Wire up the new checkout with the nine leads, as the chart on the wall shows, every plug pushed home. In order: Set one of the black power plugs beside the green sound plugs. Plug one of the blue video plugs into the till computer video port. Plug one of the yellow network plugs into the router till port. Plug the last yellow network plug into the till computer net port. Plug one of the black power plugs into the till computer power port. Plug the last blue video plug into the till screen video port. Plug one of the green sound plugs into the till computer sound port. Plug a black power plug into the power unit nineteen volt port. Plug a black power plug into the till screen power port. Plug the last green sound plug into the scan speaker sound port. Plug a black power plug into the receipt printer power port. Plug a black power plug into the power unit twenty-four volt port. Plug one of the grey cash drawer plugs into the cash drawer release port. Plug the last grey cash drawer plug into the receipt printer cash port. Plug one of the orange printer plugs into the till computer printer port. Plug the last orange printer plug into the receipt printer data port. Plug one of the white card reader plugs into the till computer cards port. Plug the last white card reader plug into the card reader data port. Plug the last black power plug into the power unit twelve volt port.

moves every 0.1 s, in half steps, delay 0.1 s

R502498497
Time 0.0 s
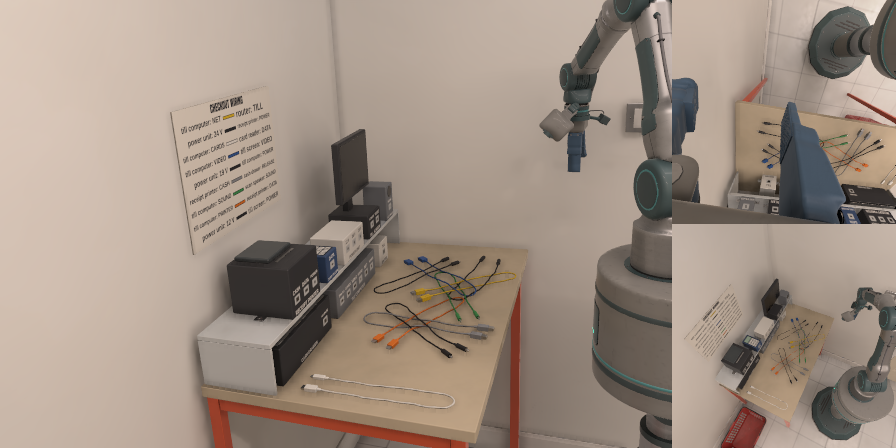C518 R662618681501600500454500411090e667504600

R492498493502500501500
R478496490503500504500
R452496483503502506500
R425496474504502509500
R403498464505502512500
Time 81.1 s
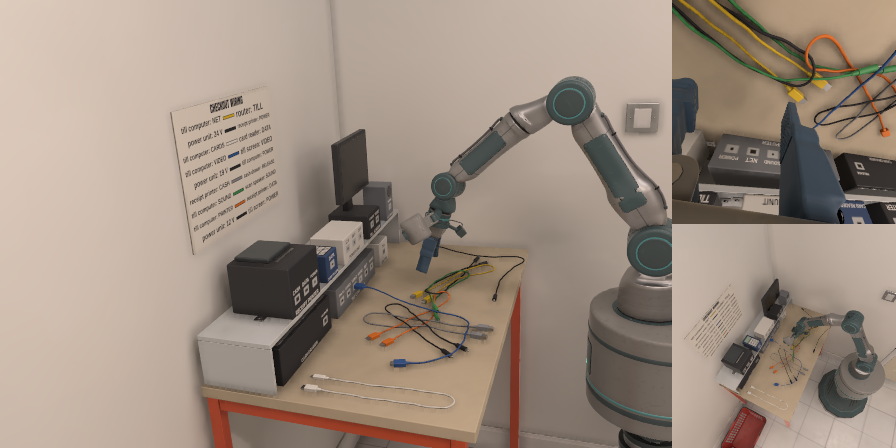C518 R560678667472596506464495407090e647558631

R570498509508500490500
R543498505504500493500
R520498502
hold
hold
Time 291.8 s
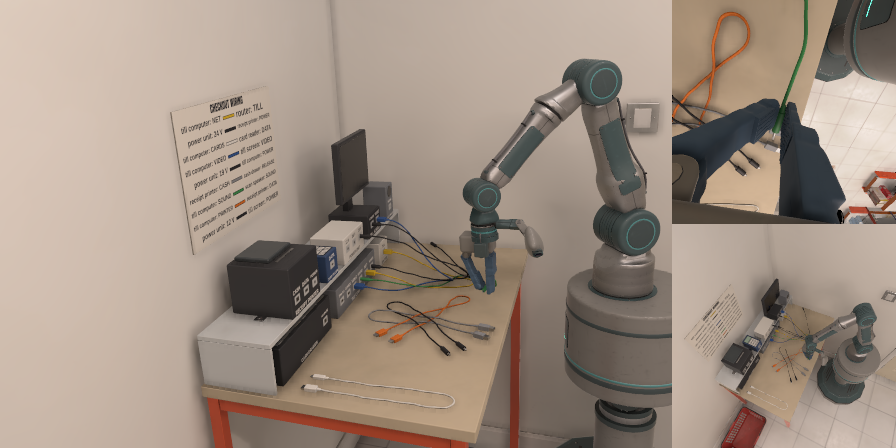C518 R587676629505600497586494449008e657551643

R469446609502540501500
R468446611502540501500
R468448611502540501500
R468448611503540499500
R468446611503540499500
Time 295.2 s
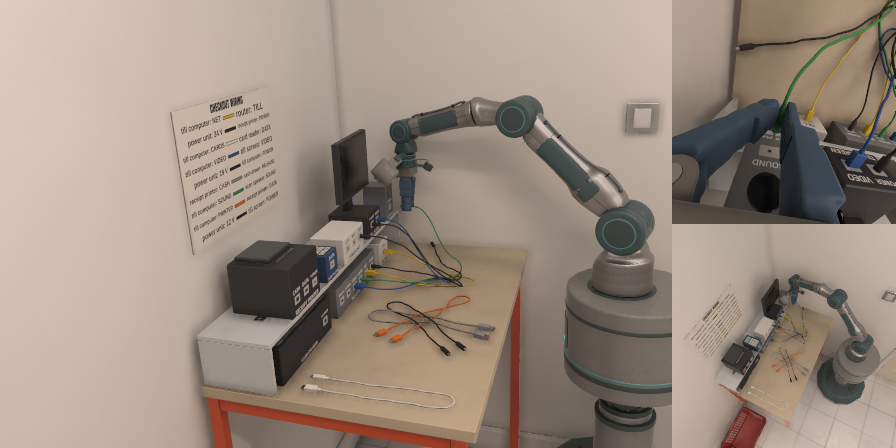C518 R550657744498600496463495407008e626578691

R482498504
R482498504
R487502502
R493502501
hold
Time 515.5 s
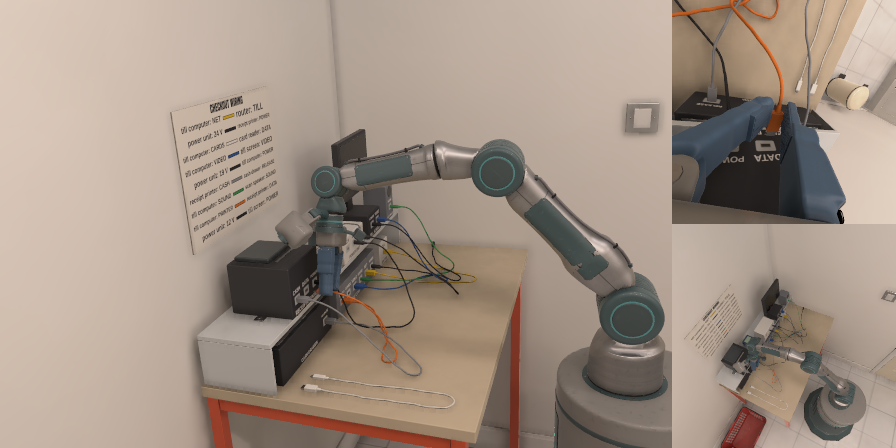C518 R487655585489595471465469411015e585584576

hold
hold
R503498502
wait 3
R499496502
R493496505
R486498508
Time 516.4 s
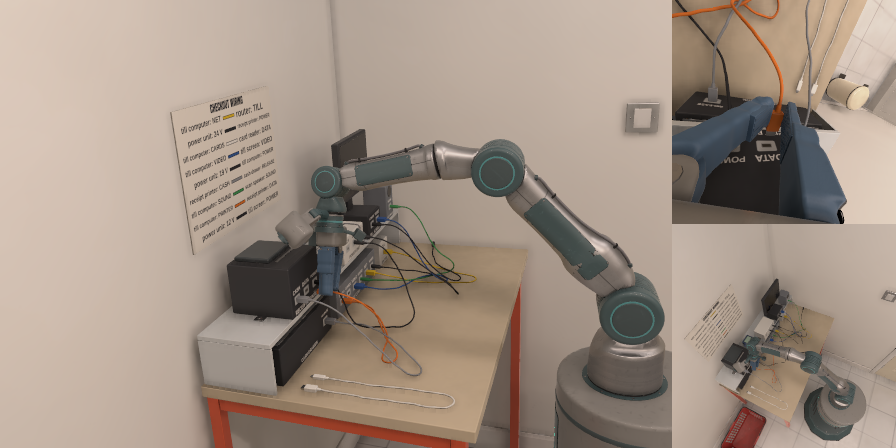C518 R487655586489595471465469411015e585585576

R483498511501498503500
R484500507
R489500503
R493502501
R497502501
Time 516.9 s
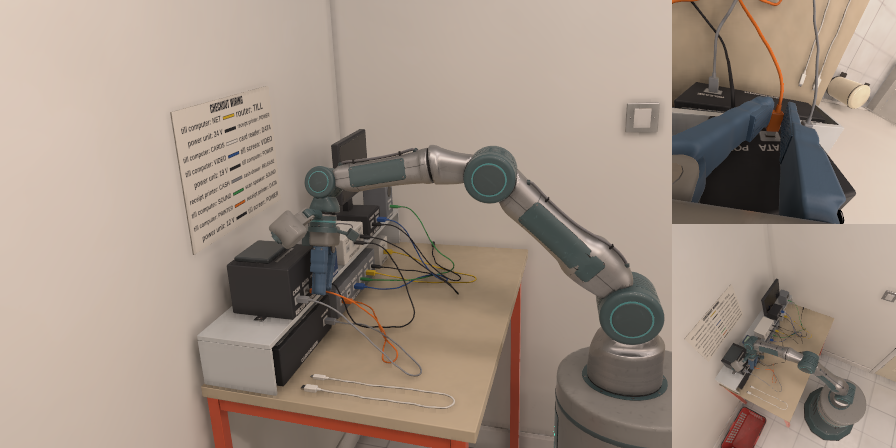C518 R483655588488595472466469411015e581588577

R497500501
R496500503
R496500503
R496500503
hold
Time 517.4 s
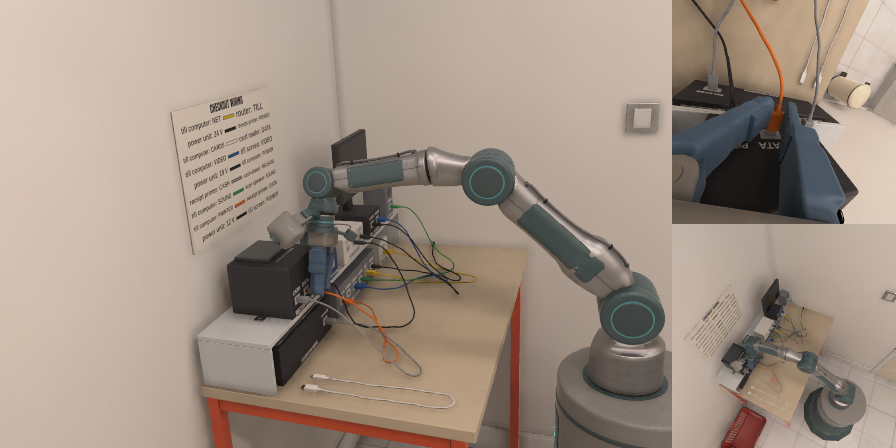C518 R482655588488595472466469411015e580589578

hold
hold
R497500501
R495500502
R491500504
R488498505
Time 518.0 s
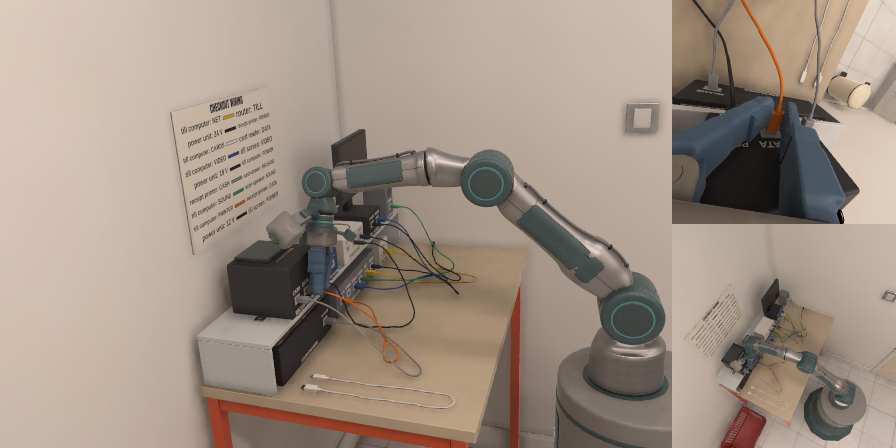C518 R482655588489595471466469411015e579590578

R485498506
R488498505
R489498503
hold
R492498502
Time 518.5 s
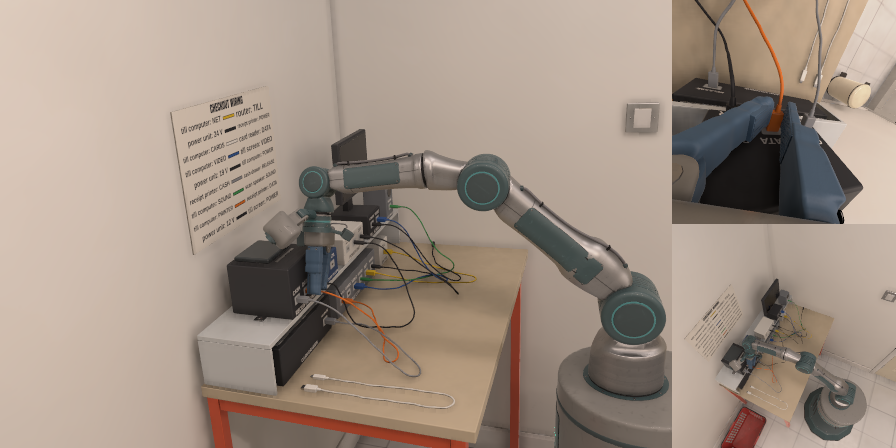C518 R481655588489595471466469411015e577592579

R495498502
hold
hold
R500498500
R504498500
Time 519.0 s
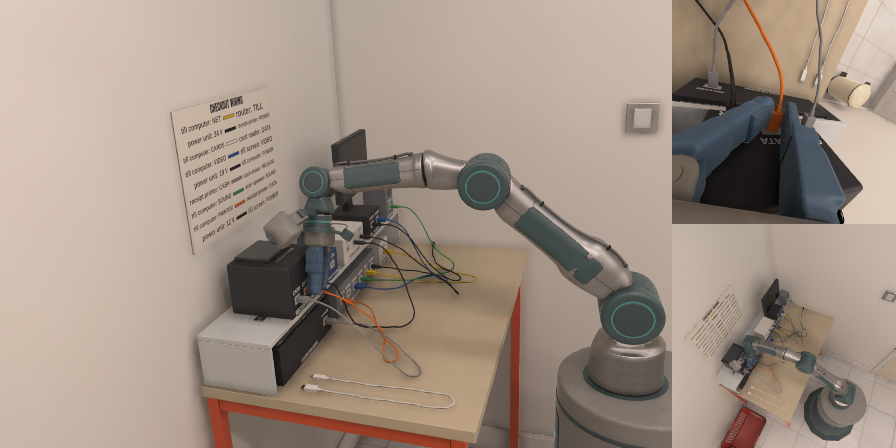C518 R481655588488595471466469411015e578591578

R505496498
hold
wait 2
R505496498500500500510
R505496498500500500509
hold
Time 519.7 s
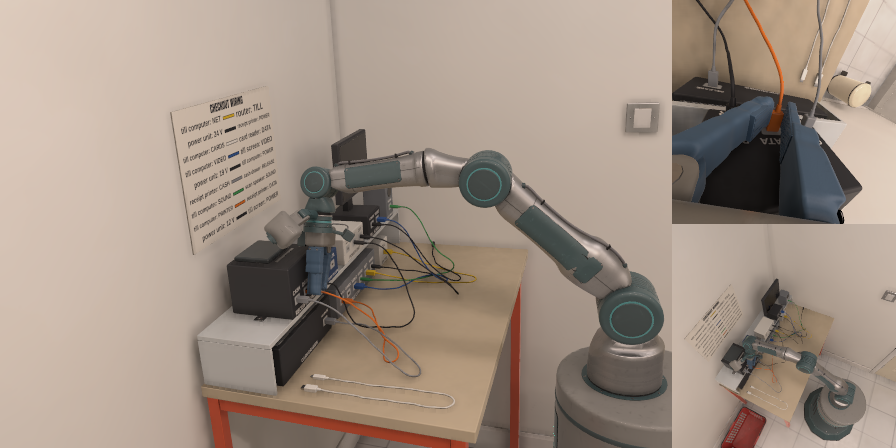C518 R481655588488595472466469411017e580590578

hold
R502494501
R502480505
R502464505500500500512
R502460488501502503500
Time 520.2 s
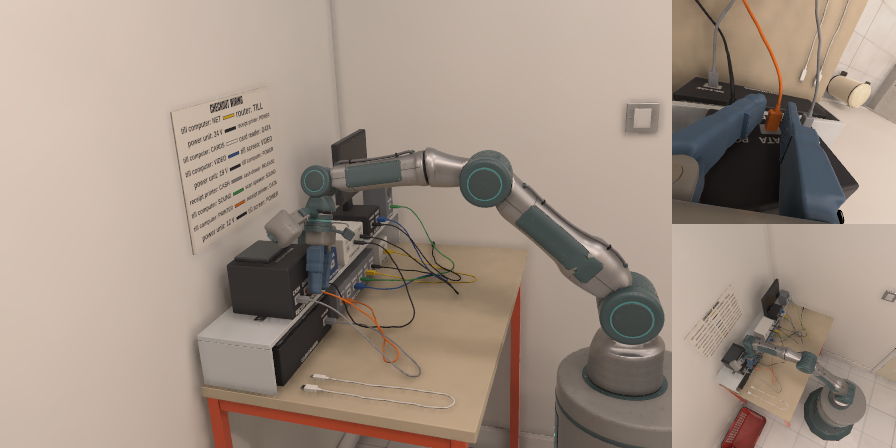C518 R481653589488595472466469411024e580590578

R500468463503502506500
R497480435505504512500
R495490415506504515500
R492496395506506517500
R490500387508506518500
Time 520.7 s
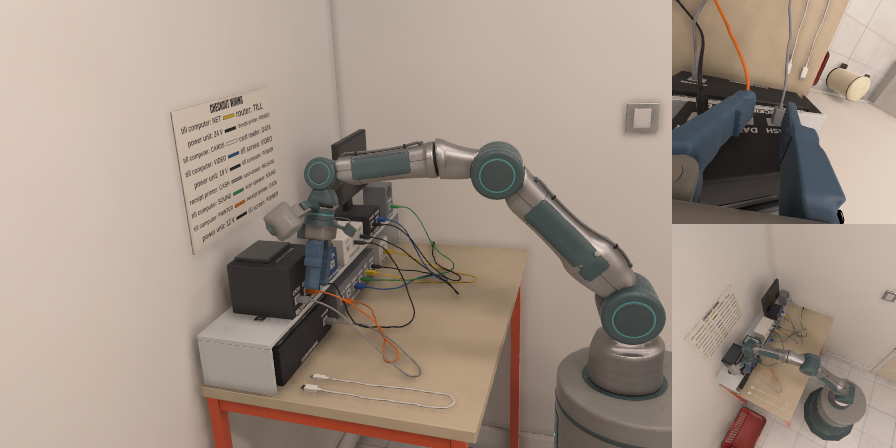C518 R479647574479595476466470411036e587581568

R490516394508506518500
R493538414508506518500
R495570443506506517500
R497594464506504515500
R497610480505504512500
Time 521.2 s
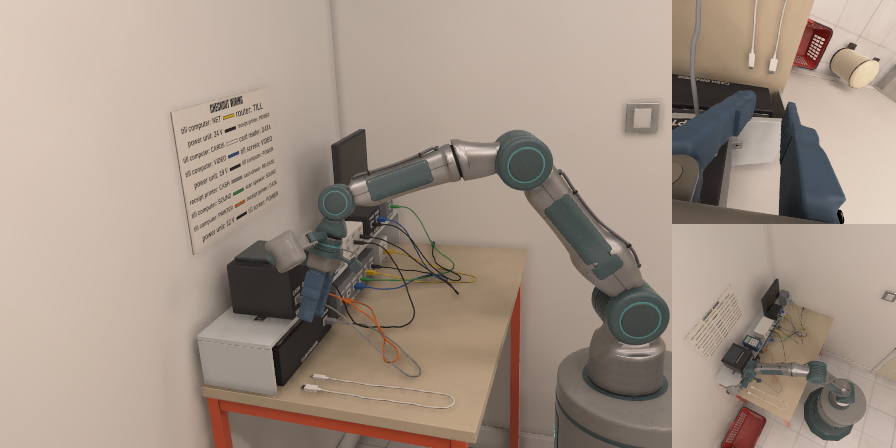C518 R477658551464592484466471411036e592576558

R500610488503504511500
R501586494
R504558497502502505500
R503526499501500503500
R504508500
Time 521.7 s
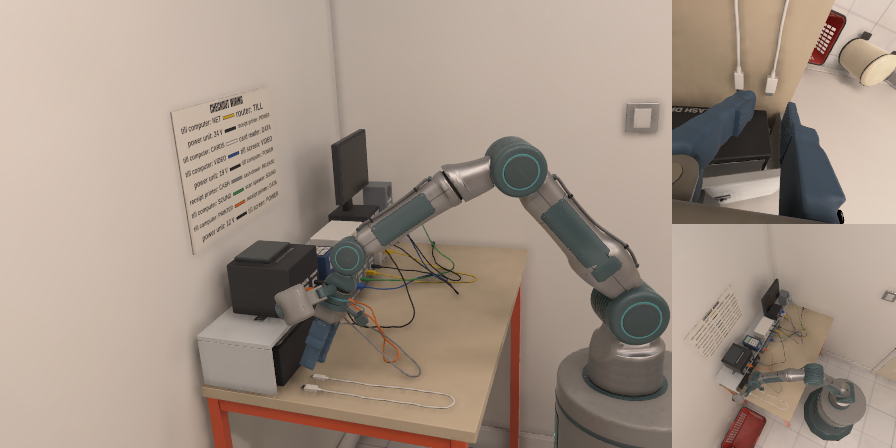C518 R476681548457590487466471410036e588579556

hold
hold
R503506502500500500484
R504516500
R505530498
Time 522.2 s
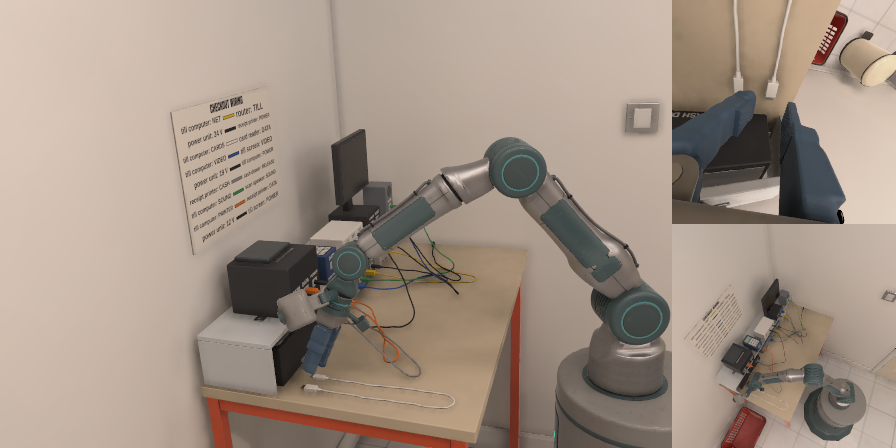C518 R476683549458590487467471410024e588580557

R505538498
R506538501500498500500
R503530502
R503522502
R503516499
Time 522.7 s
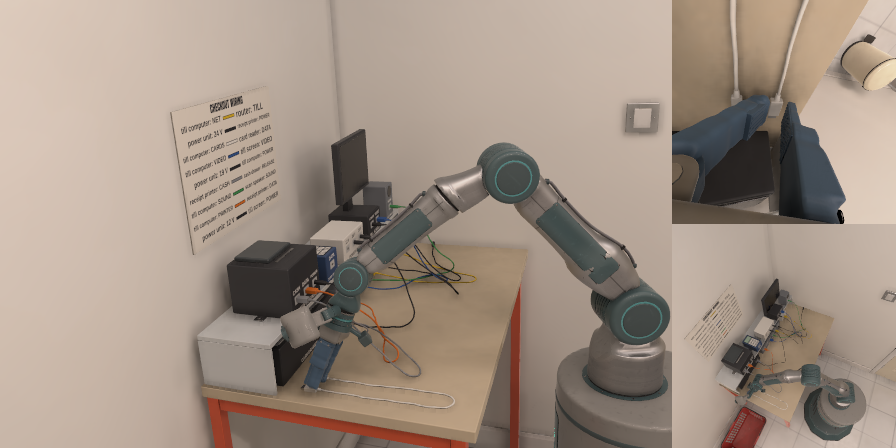C518 R477692548458590486467471410020e584583557

R503510499
hold
R502504501
hold
hold
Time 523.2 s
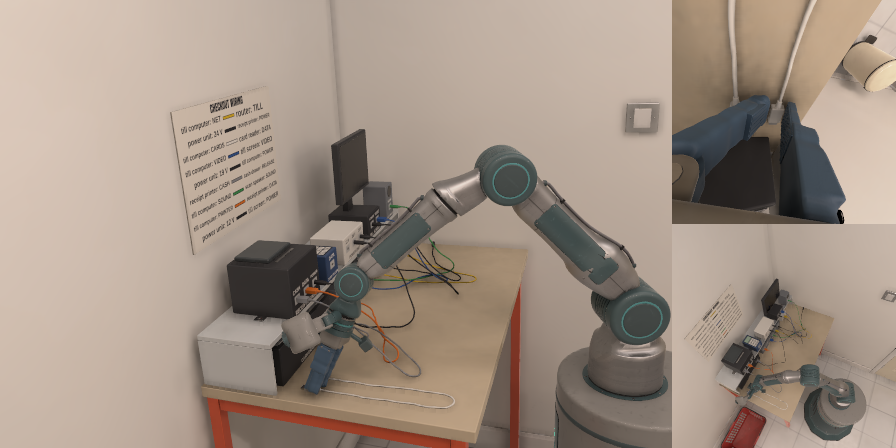C518 R477694548458590487467471410019e584583557

R503504499499500502481
hold
hold
hold
hold
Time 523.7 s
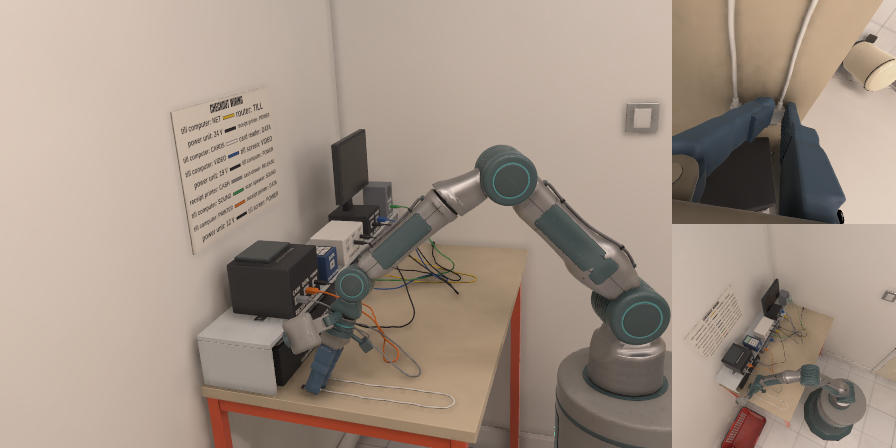C518 R477694548457589486468471410013e584583557

hold
R502492501
R502480501
R502450501
R503420502
R503396502
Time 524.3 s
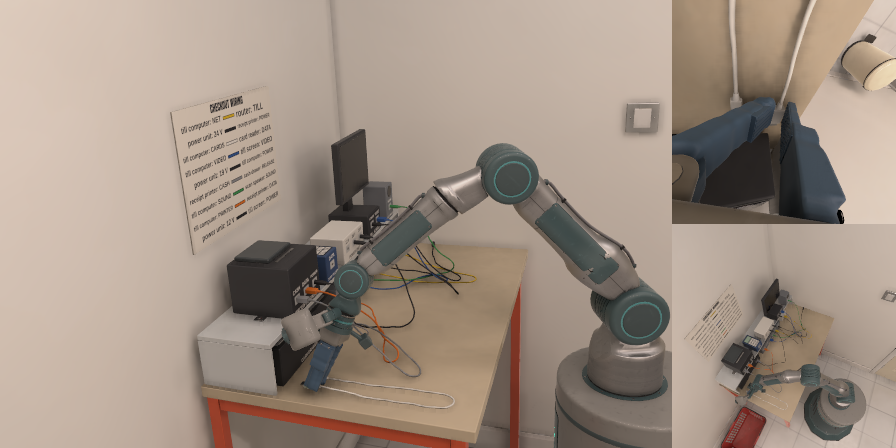C518 R477685548457589486468471410013e587580557

R502384501
R502376501
R503374502498500499500
R507386516
R514406533
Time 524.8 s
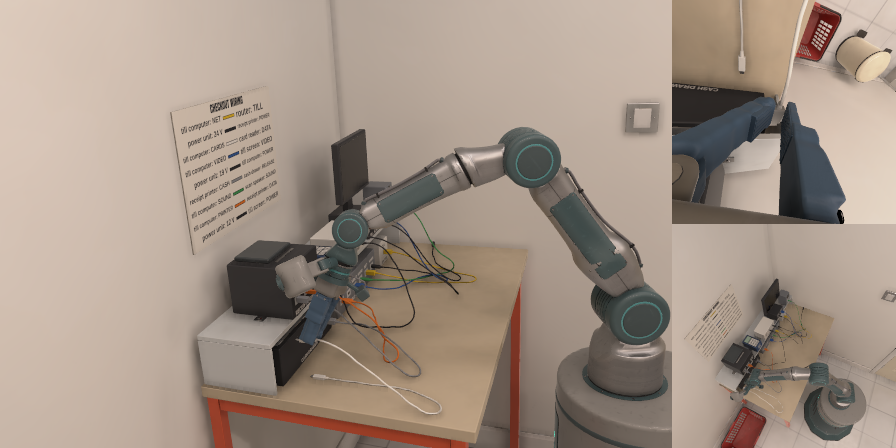C518 R477655550458589486467471410013e597573557

R527438563
R537464589500502500500
R544484607
R546494615
R549498618500500500500
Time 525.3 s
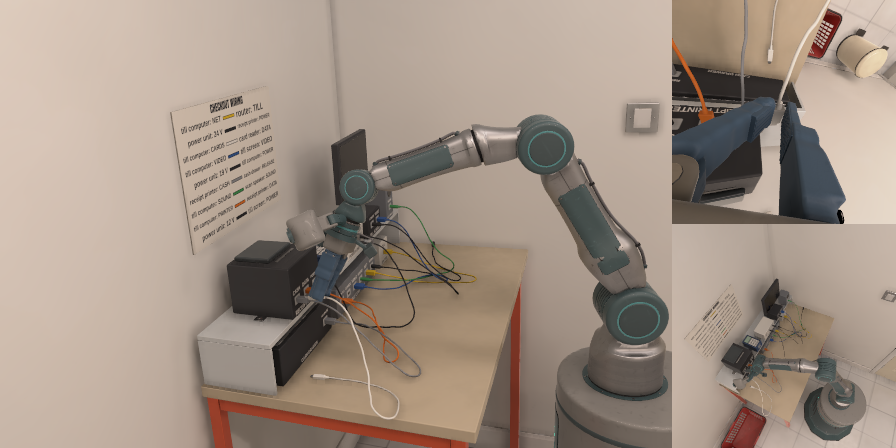C518 R485646569457589486467470411013e606569564

R550498619
R549496618500502500500
R549498618
R547500618
R547498618500500500500
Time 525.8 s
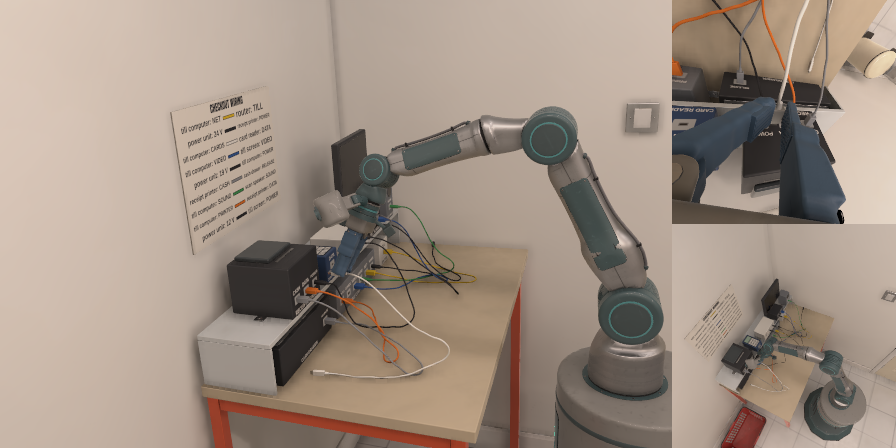C518 R499646603457589485466469411013e611568574

R547498618
R549498618
R548498616501502498500
R547502613
R540520598500502500500
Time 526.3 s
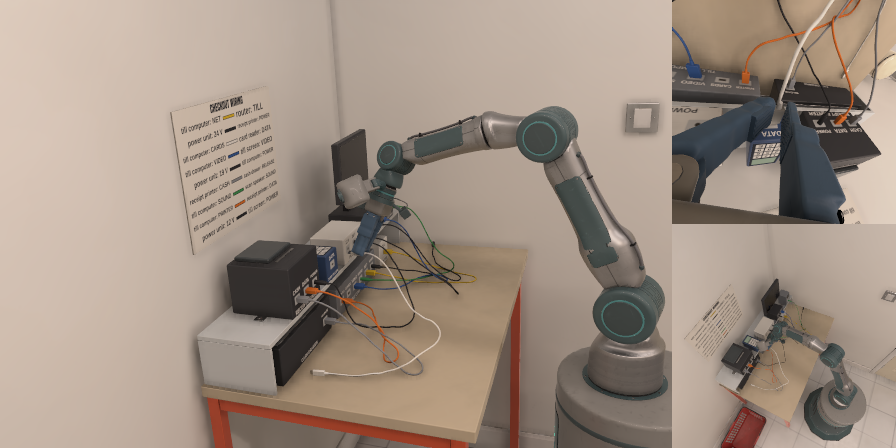C518 R510646631457589485466468411013e612571586

R532542575
R519574545
R508600518
R500612504
R499610502
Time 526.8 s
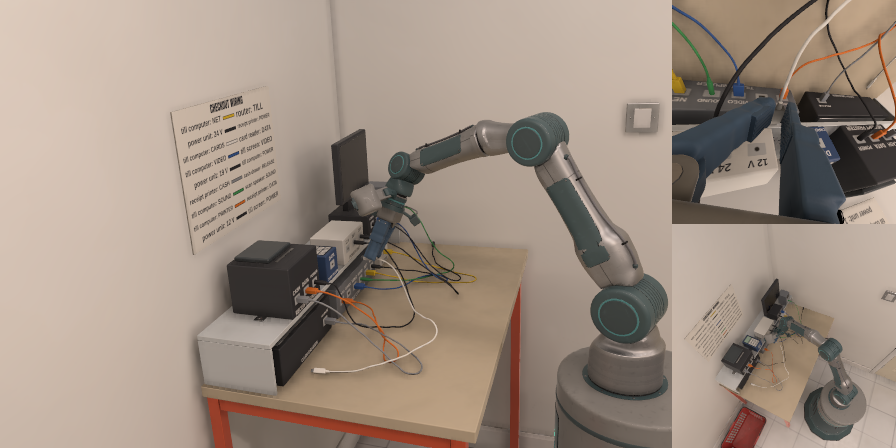C518 R515664645457589484466468412013e608576595

R494594503
R489572508500500500500
R489544508
R493522505
R497506501
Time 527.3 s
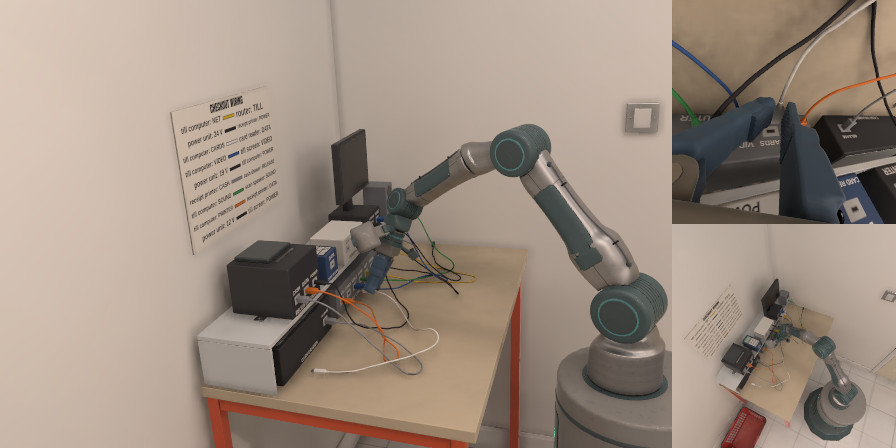C518 R513684647457589484466468412013e602582600

hold
hold
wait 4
R500496496
hold
hold
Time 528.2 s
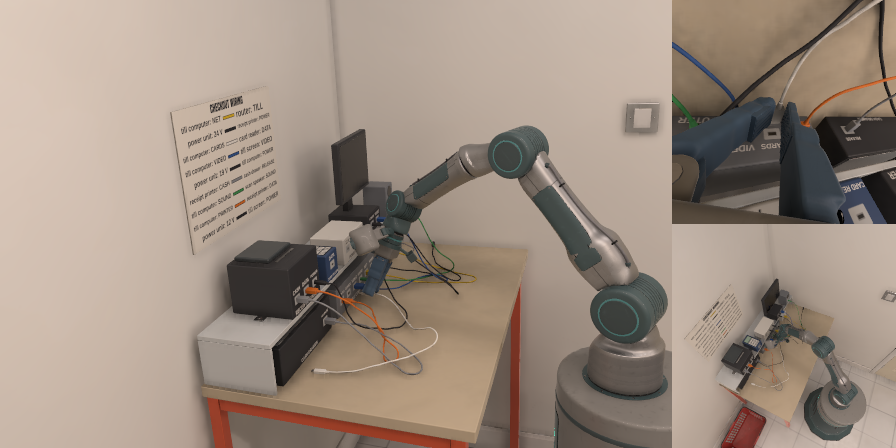C518 R512685647457589484466468412013e602582600

hold
R496498500
R489498499
R479498500500498500500
R474496502
R474498502500498500500
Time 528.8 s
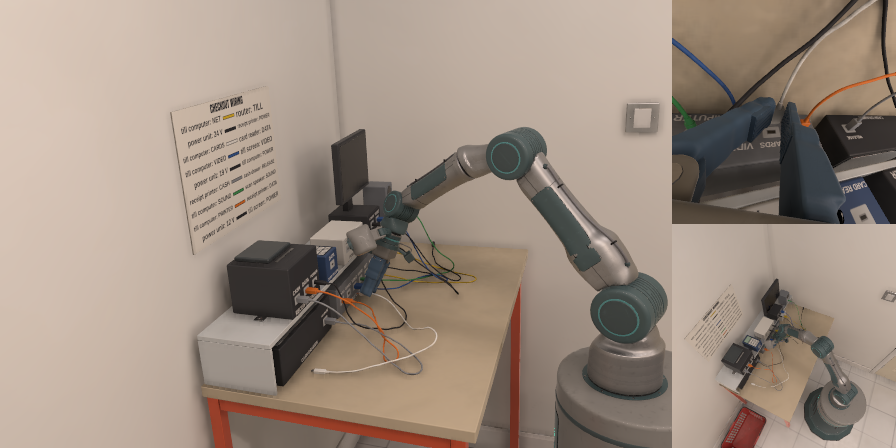C518 R509685648457589484467468412013e600584601

R479498500
R487500499
R494500499
R496500500
R496498500
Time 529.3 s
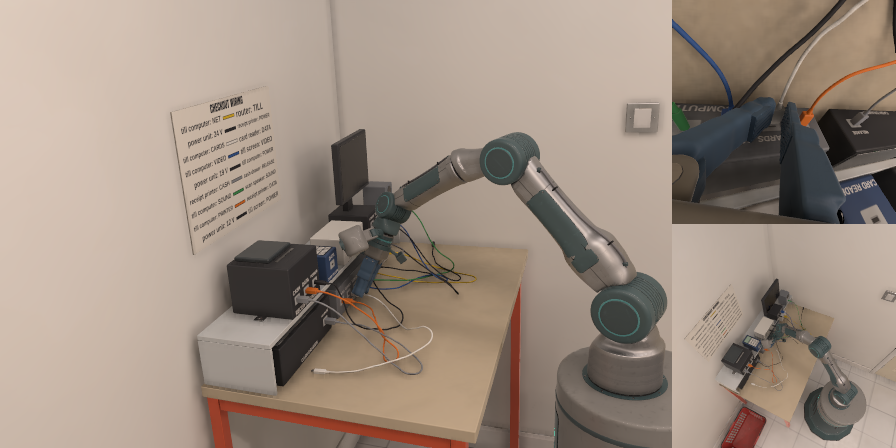C518 R505685648456588484467467412013e598586602

R496498500
R496498500
hold
hold
R496498500498498499500
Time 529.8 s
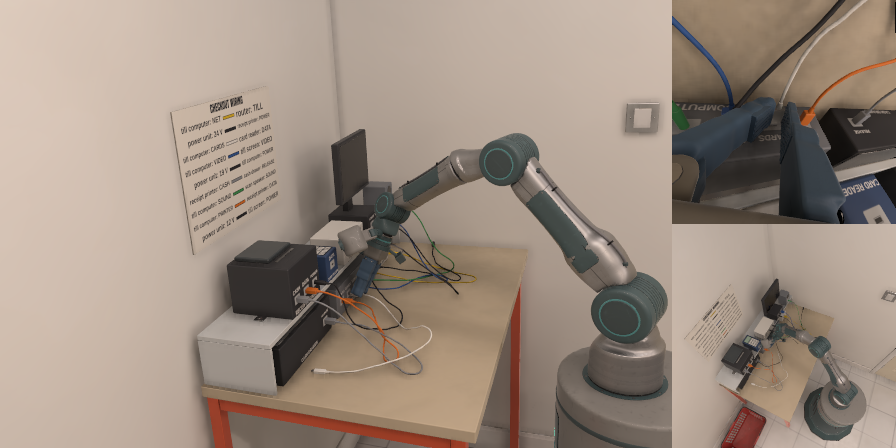C518 R505685648456588484467467412013e597586602

R495498502496498500500
R492498502495498502500
R492498502495498502500
hold
hold
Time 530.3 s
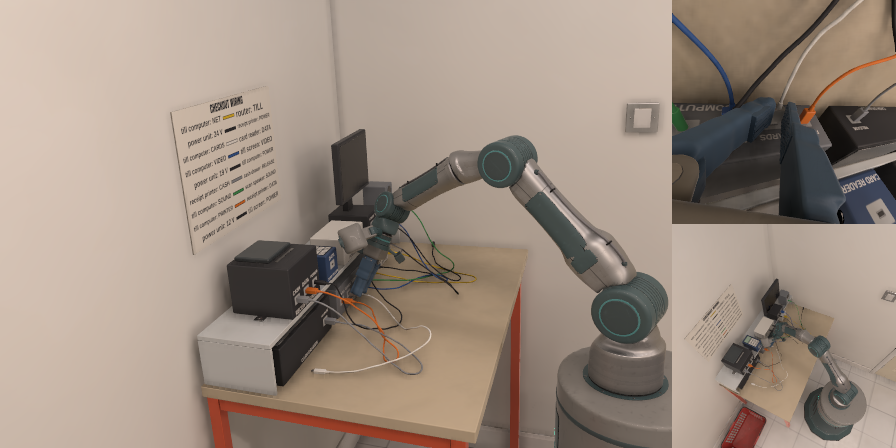C518 R504685649456587479468463413013e596588604

hold
R495500502504500500500
R493500501506500501500
R492498502507500499500
R490498501507500499500
hold
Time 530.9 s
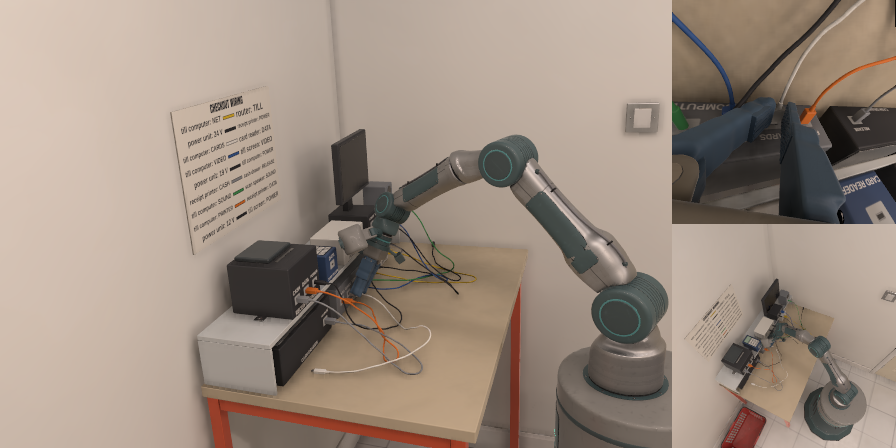C518 R504685649456588483467466412013e597587603

R489498503505498498500
R488498505505498496500
R486498504
hold
R486498504505498498500
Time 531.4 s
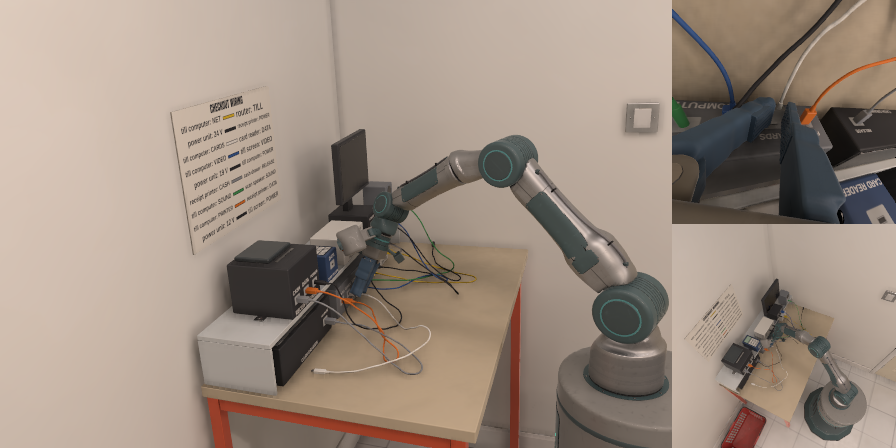C518 R504685649457589483467467412013e596588603

hold
hold
R489498503502498501500
R489498503500498504500
R493498501497500505500
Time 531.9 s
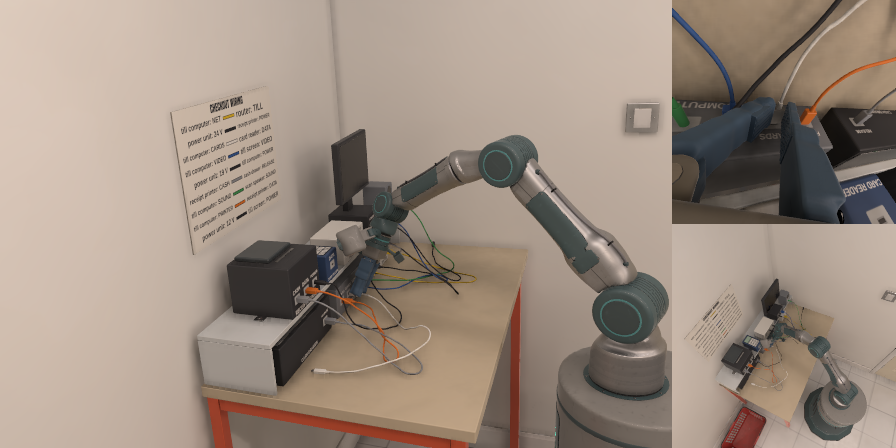C518 R504685649456588483467466412013e596588603

R496496500496500507500
hold
R501498498499498502500
R497498498
R493498501499500502500
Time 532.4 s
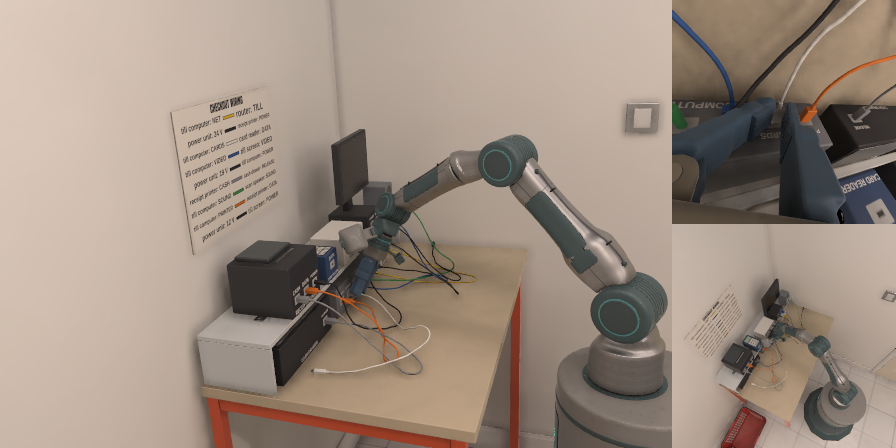C518 R503685649453586481469464412013e597587604

hold
R492498502
hold
hold
R492498502500500500500
hold
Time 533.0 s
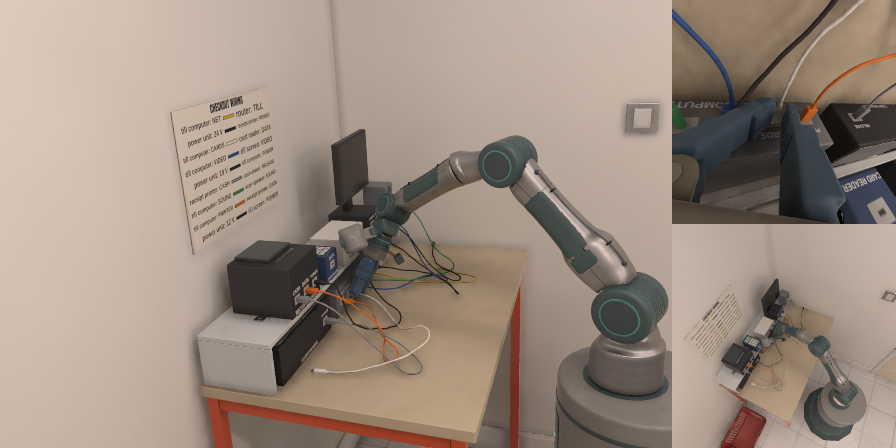C518 R503685649453586480468463413013e597588604

R493498501
R496498500
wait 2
R501498498
R504498497
hold
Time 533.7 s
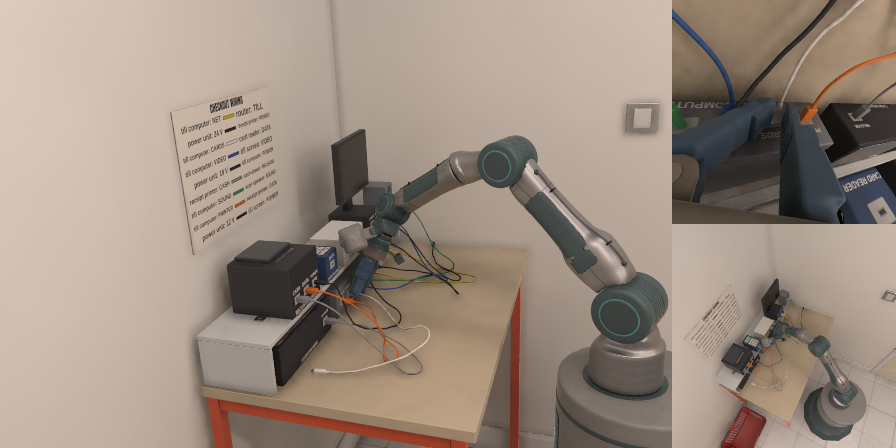C518 R503685649453586480469463413013e597588604

hold
hold
R504498497498500499510
R504498497498500499509
hold
hold
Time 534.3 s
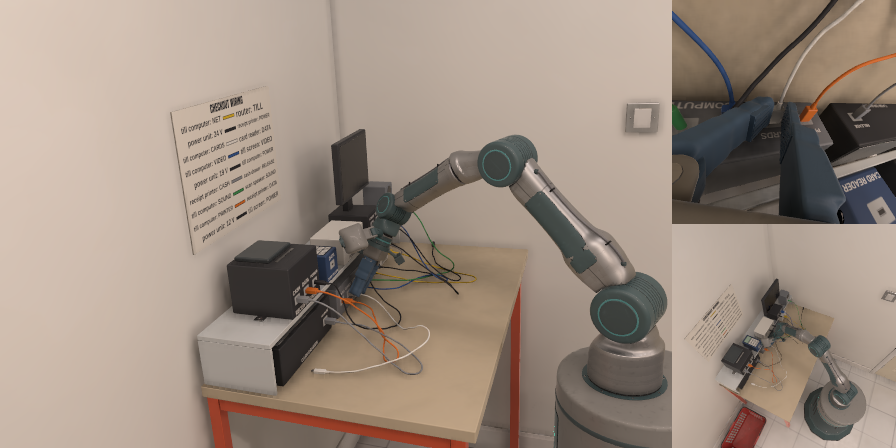C518 R503685649453586480468462413022e597587604

hold
hold
R505488498
R512470500
R520458502
R526460498
